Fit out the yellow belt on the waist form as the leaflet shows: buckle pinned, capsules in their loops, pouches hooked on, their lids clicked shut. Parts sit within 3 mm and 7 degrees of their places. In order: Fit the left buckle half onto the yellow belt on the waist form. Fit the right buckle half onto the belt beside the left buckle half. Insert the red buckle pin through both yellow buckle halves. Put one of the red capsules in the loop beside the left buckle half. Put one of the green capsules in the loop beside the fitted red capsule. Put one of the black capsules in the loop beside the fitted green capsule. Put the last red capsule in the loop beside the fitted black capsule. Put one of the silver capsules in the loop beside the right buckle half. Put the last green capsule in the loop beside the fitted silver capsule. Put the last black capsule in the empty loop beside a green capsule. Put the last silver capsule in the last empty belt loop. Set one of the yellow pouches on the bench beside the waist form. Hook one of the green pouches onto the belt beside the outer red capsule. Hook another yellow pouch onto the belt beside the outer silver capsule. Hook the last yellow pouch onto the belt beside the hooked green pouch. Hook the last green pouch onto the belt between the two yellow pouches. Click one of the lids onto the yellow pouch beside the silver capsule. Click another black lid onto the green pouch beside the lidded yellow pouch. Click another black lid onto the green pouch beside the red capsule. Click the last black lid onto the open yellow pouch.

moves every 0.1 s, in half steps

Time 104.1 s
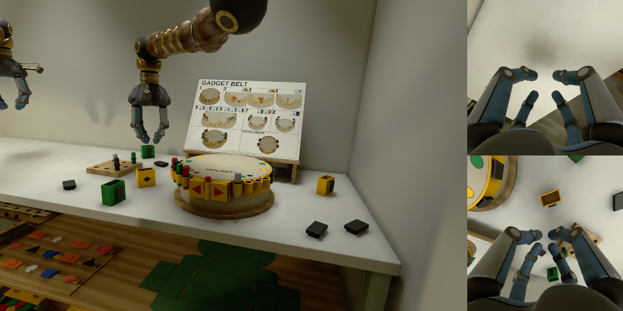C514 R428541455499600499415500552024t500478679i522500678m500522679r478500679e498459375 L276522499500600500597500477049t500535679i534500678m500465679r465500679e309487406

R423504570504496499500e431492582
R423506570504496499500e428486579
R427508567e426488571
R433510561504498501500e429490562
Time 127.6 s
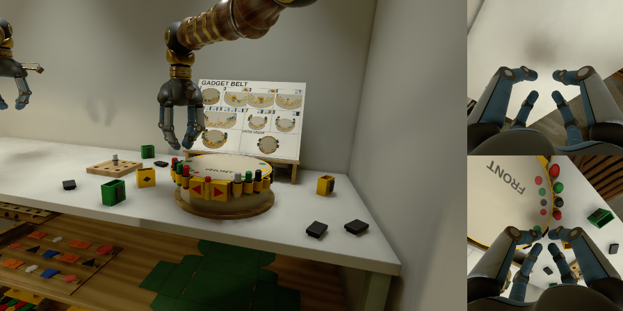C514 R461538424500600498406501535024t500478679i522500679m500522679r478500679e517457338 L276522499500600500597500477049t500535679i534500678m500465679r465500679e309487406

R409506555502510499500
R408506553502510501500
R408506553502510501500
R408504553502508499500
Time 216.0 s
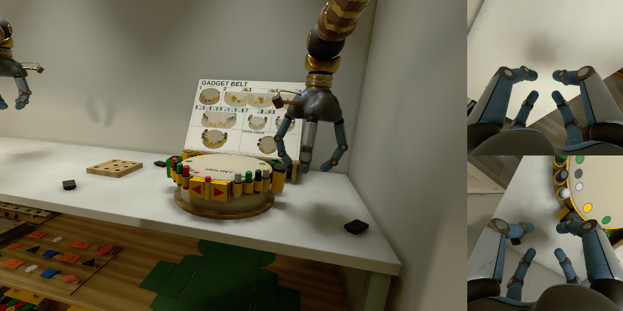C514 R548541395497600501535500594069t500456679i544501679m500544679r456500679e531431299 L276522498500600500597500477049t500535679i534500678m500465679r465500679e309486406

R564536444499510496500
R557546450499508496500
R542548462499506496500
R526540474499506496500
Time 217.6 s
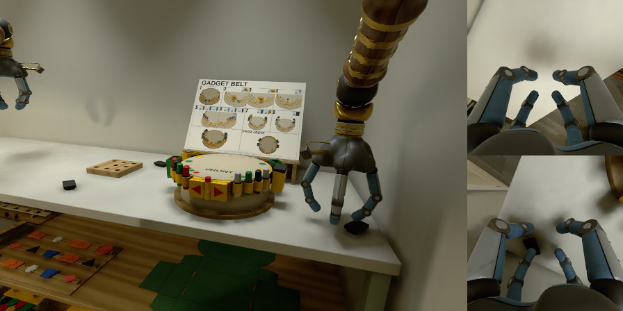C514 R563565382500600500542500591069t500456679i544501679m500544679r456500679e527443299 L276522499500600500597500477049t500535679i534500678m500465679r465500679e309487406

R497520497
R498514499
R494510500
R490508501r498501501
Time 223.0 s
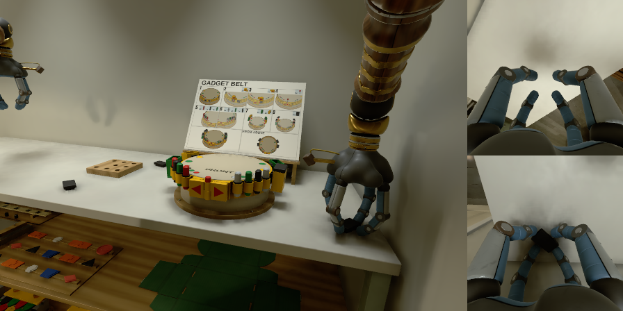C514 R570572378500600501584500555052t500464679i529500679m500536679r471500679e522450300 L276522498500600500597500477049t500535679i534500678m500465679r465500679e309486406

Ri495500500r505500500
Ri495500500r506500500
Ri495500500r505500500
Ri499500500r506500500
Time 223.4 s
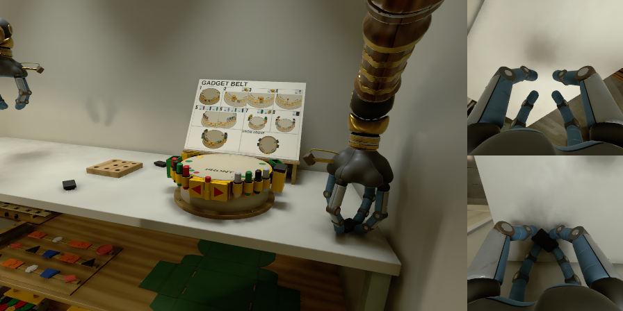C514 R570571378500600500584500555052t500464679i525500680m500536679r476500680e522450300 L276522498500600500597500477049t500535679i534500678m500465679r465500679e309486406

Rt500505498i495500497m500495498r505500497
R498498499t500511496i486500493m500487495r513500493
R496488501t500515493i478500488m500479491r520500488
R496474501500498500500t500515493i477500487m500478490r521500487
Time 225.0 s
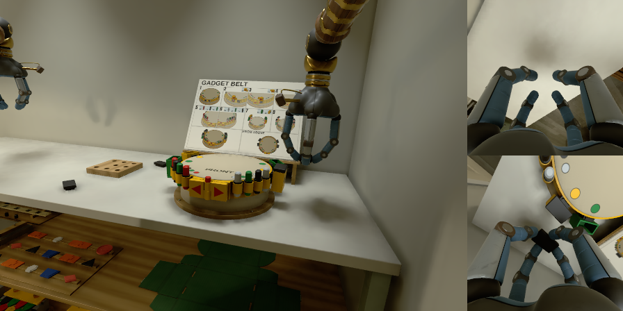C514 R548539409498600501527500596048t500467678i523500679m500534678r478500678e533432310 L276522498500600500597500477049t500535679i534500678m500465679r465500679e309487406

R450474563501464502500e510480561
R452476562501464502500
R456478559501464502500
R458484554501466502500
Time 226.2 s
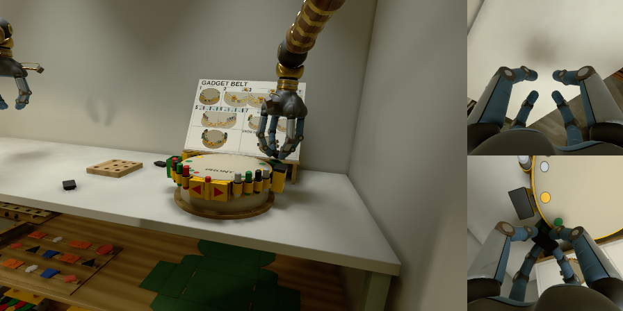C514 R534542429495600500480499598048t500467678i523500679m500534678r478500678e532432332 L276522498500600500597500477049t500535679i534500678m500465679r465500679e309487406

R498498499499500498500
hold
R498496499
hold
hold
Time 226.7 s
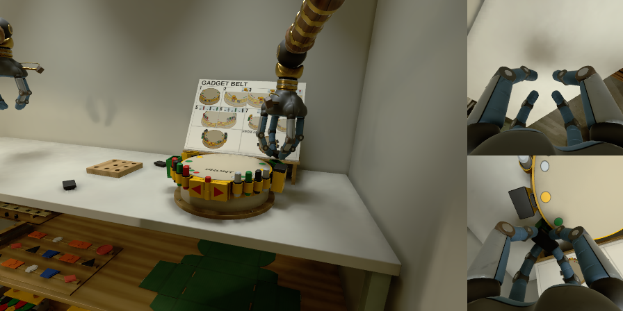C514 R534542429495600499480500598048t500467678i523500679m500534678r478500678e532432333 L276522499500600500597500477049t500535679i534500678m500465679r465500679e309486406

hold
R498500499500498500500
R499504498
R499510498501498502500
R499514498
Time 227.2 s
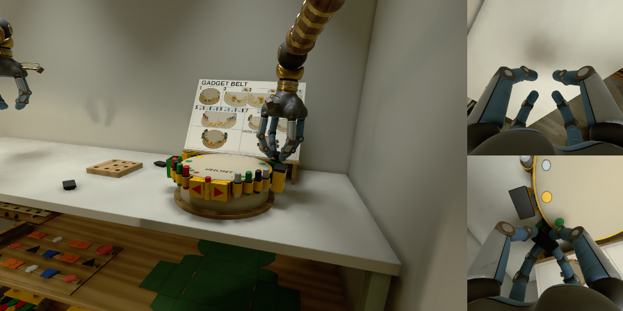C514 R534544429495600499479500598048t500467678i523500679m500534678r478500678e532433333 L276522499500600500597500477049t500535679i534500678m500465679r465500679e309486406

R498512499
R498508499
R498506499
hold
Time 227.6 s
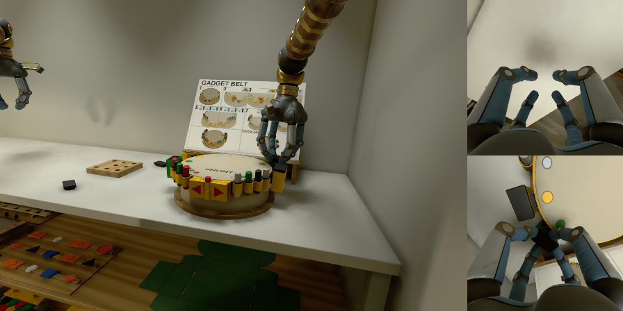C514 R534546429494600499478500598048t500467678i523500679m500534678r478500678e531435333 L276522499500600500597500477049t500535679i534500678m500465679r465500679e309486406

R498500499
hold
Rm501479491r520500489
hold
hold
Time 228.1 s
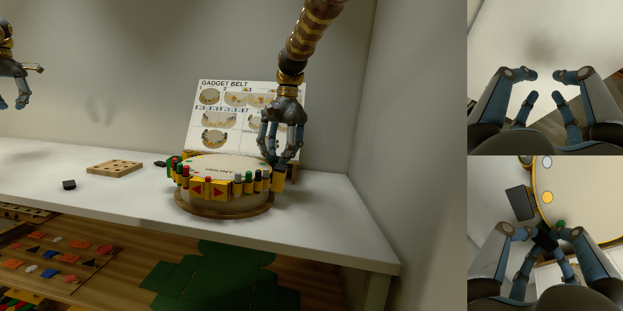C514 R534547429494600499478500598048t500467678i524500679m500534678r478500678e531435333 L276522498500600500597500477049t500535679i534500678m500465679r465500679e309486406

R498500499
R498502499
R498506499
R498510499
R498512499
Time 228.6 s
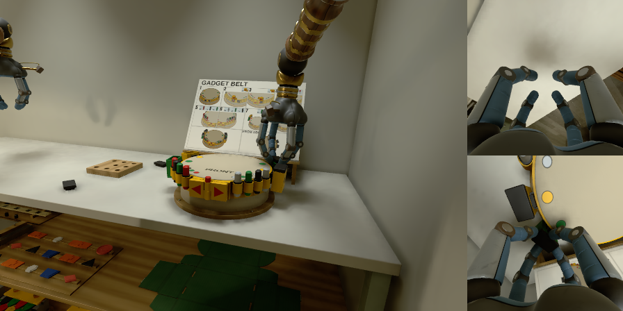C514 R534547429494600499479499598048t500467678i523500678m500534678r478500678e531435334 L276522498500600500597500477049t500535679i534500678m500465679r465500679e309486406

R498514499
hold
hold
R497510497
R497502497
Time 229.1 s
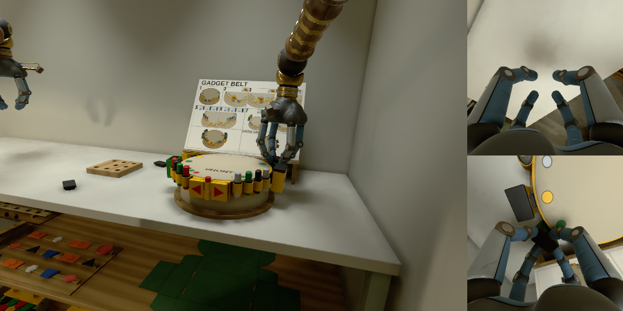C514 R534547429495600499479500598048t500467678i523500678m500534678r478500678e530435334 L276522498500600500597500477049t500535679i534500678m500465679r465500679e309486406

R497494497
R497484497
R498478499
R497480497e504486509
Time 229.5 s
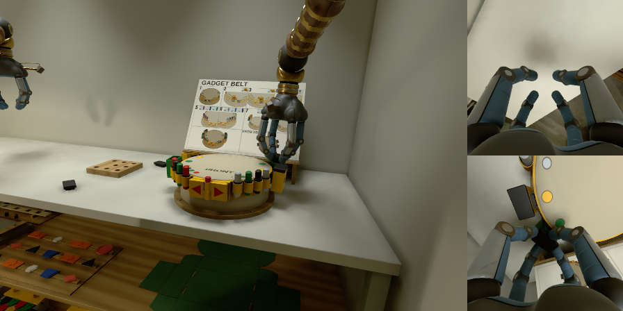C514 R534545429494600499478499598048t500467678i523500678m500535678r478500678e531434333 L276522499500600500597500477049t500535679i534500678m500465679r465500679e309487406

hold
hold
hold
hold
hold
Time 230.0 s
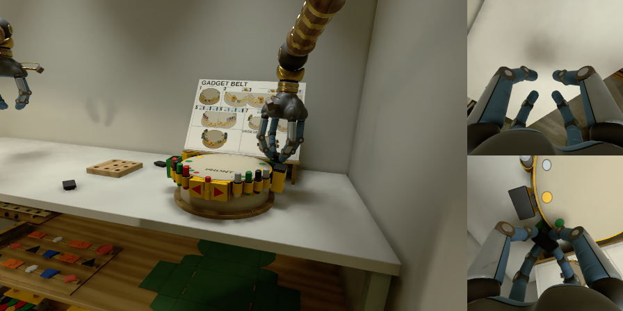C514 R534544429494600499478500598048t500467678i523500678m500535678r478500678e532433333 L276522499500600500597500477049t500535679i534500678m500465679r465500679e309486406

R498496499
hold
hold
R498496499
R498494499
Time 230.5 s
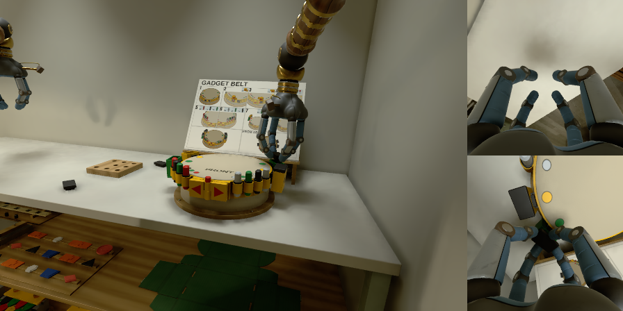C514 R534544429494600499478500598048t500467678i523500678m500535678r478500678e532433333 L276522498500600500597500477049t500535679i534500678m500465679r465500679e309486406

R498492499
R498492499
hold
hold
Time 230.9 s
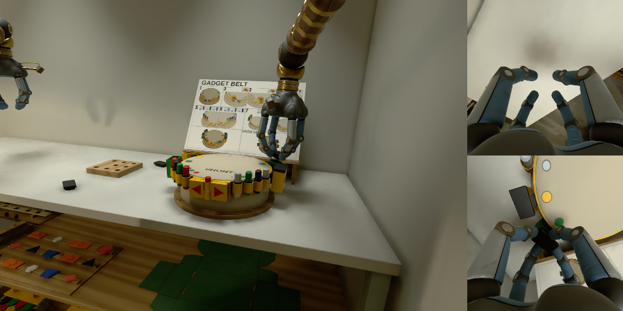C514 R534543429494600499478499598048t500467678i523500678m500535678r478500678e532432333 L276522498500600500597500477049t500535679i534500678m500465679r465500679e309486406

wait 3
R498500499
R497504497
R497508497498500499500
R498510499
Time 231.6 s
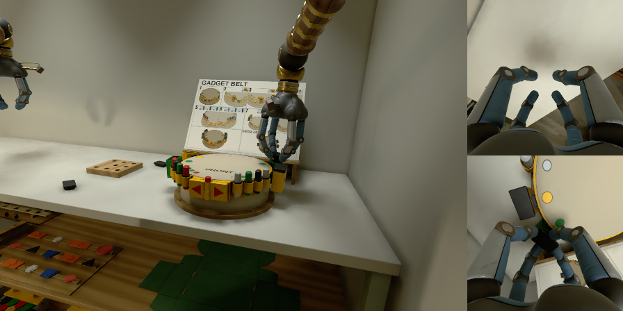C514 R534544429495600499478500598048t500467678i523500678m500535678r478500678e532433333 L276522498500600500597500477049t500535679i534500678m500465679r465500679e309486406

R496510499i479500488m500479490r521500488
R498508499
R498506499
hold
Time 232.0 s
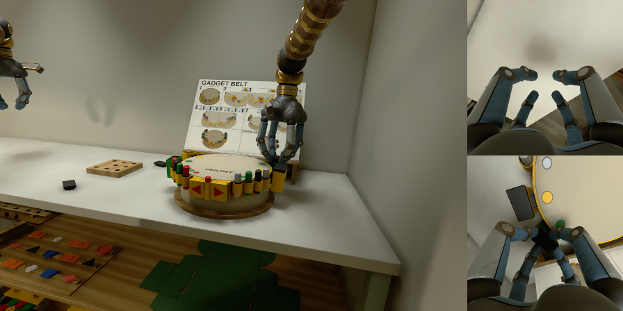C514 R534546429495600498478501598048t500467678i523500678m500534678r478500678e531434334 L276522499500600500597500477049t500535679i534500678m500465679r465500679e309486406

R497500497
hold
hold
R498496499
hold
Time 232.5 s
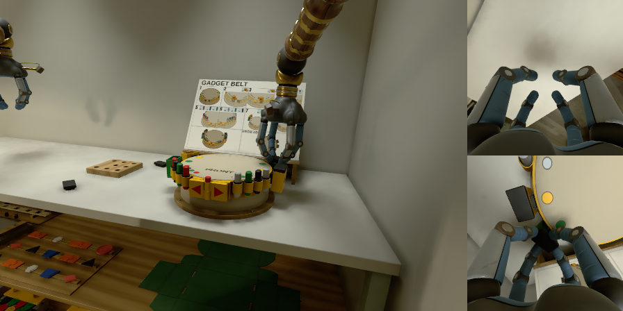C514 R534547429495600498478501598048t500467678i523500678m500534678r478500678e531434334 L276522498500600500597500477049t500535679i534500678m500465679r465500679e309486406

R498500499
R498504499
R498508499
R498514499
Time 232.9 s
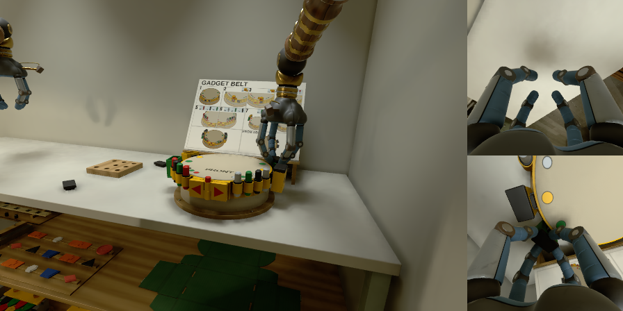C514 R534547429495600498478501598048t500467678i523500678m500534678r478500678e531435334 L276522498500600500597500477049t500535679i534500678m500465679r465500679e309486406

R498516499
R497518497
hold
hold
R497510497
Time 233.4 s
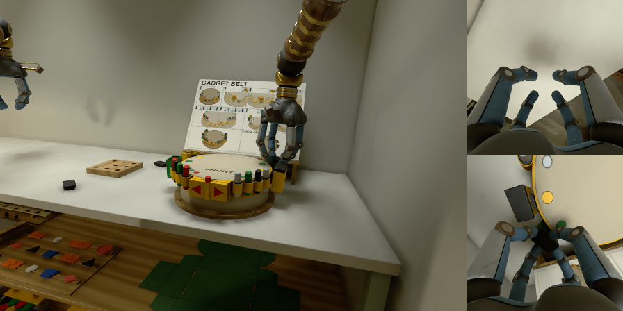C514 R534548429495600498478501598048t500467678i523500678m500534677r478500678e530435335 L276522498500600500597500477049t500535679i534500678m500465679r465500679e309486406

R497504497
R497494497
R497482497
R498478499
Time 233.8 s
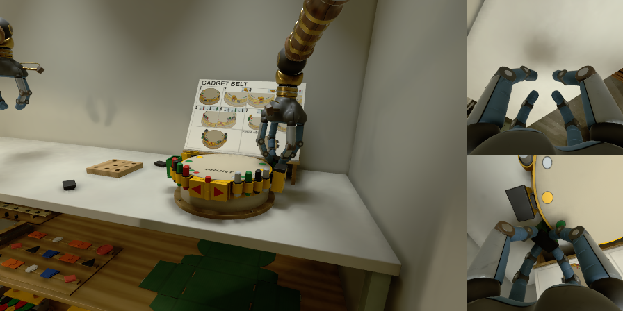C514 R534546429495600498478501598048t500467678i523500678m500534677r478500678e531435334 L276522499500600500597500477049t500535679i534500678m500465679r465500679e309486406

R498480499
R498486499e503490510
hold
R496498499
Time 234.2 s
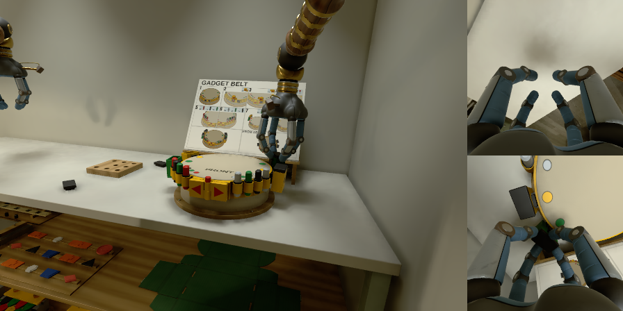C514 R534544429495600498479501598048t500467678i523500678m500534677r478500678e532433334 L276522498500600500597500477049t500535679i534500678m500465679r465500679e309486406

hold
hold
hold
R497500497
R498504499t500511496i483500492m500484494r516500492
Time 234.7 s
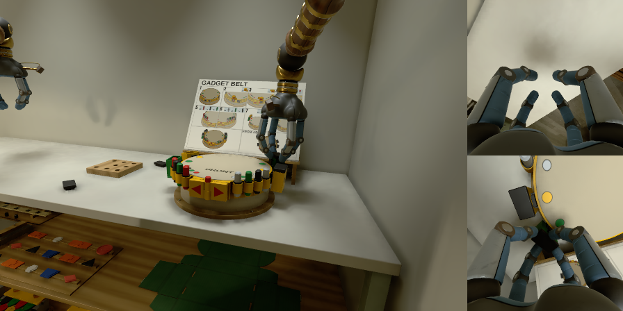C514 R534544429495600498478501598048t500467678i523500678m500534677r478500678e532433334 L276522499500600500597500477049t500535679i534500678m500465679r465500679e309486406

R498508499t500504498i494500497m500495498r506500497
R498508499t500499500i501500500m500501500r499500500
R498508499t500499500r499500500
R498504499t500498500i501500500m500501500r499500500
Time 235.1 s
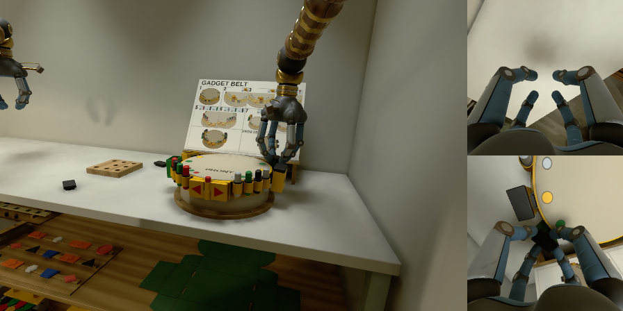C514 R534546429495600498478501598051t500465679i525500679m500536678r476500679e531434334 L276522499500600500597500477049t500535679i534500678m500465679r465500679e309486406

R497500497t500498499i502500499m500502499r498500499
Rt500494499i507500499m500506499r493500499
Rt500494500i514500500m500508500r485500500
Rt500496501m500506501r486500501
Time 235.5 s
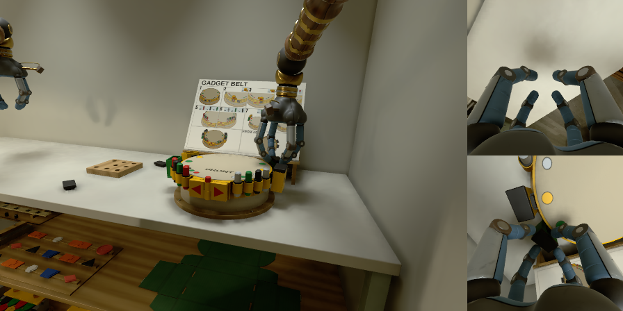C514 R534547429495600498478501598059t500460678i529500678m500540677r472500678e531434334 L276522498500600500597500477049t500535679i534500678m500465679r465500679e309486406

Rt500501501m500502501
R496490499m500498501
R489480499t500501500m500497501
R472470497500498500500
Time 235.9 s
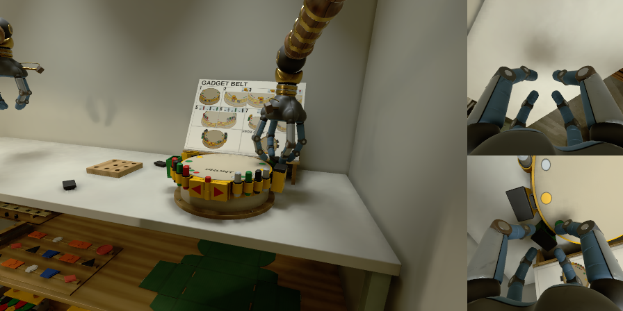C514 R533545429495600498479501598063t500460679i540500679m500542679r460500679e531434334 L276522499500600500597500477049t500535679i534500678m500465679r465500679e309486406

R451466496500496500500
R427470496500494500500m500499500e505488503
R408476495500492500500e503490510
R397480494500492500500e499498513
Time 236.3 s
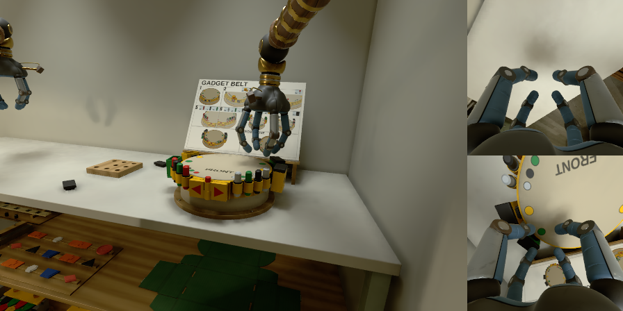C514 R518539428495600498474500597061t500460679i540500679m500541679r460500679e533431332 L276522498500600500597500477049t500535679i534500678m500465679r465500679e309487406

R395482494500492500500
R393484495500490500500
R393484495500490500500
R395484492500492500500e491506536
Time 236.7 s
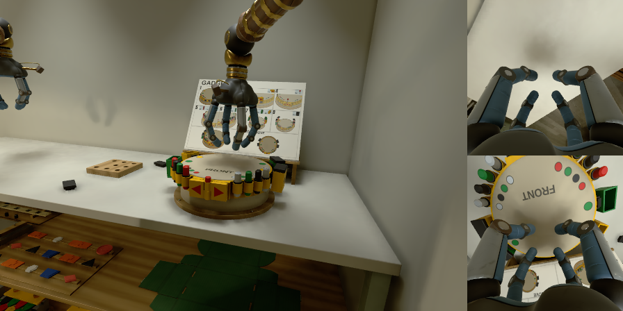C514 R498536428496600498468500595061t500460679i540500679m500541679r460500679e532432335 L276522499500600500597500477049t500535679i534500678m500465679r465500679e309487406

R395484494500492500500e490504542
R393484495500492500500
R393486493500492500500
R393488493500490500500
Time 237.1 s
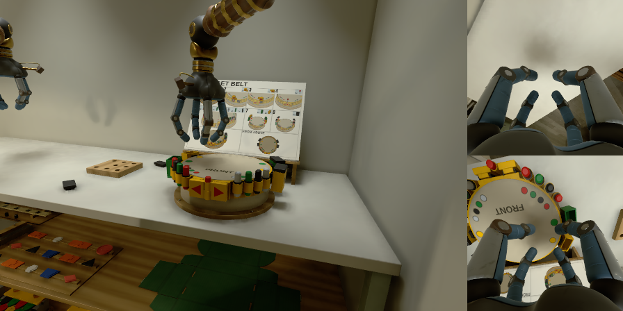C514 R472532427497600499462500593061t500460679i540500679m500541679r460500679e529435343 L276522499500600500597500477049t500535679i534500678m500465679r465500679e309487406

R395492492500490500500
R397500494500492500500e471522561
R397510494500492500500e465524565
R400518495500490500500
